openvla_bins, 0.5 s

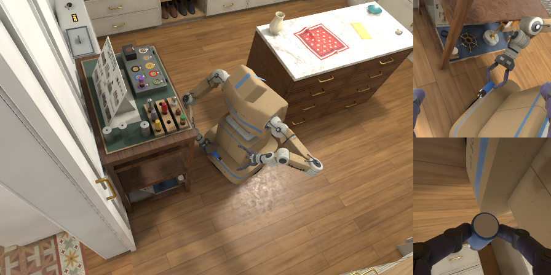R 55 119 2188, 62 64 45, 66 -74 14, 24, tips 0 -18 145, 0 23 146. L 207 131 1798, -70 2 71, 7 -99 9, 126, tips 0 75 146, 0 -74 147. Base. Camera 2224, 8 -52 -85

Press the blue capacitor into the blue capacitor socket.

127 133 122 146 185 165 18 128 128 128 128 128 128 128 128 128 128 128 128 255 128 128 128 128 128 128 128 128 128
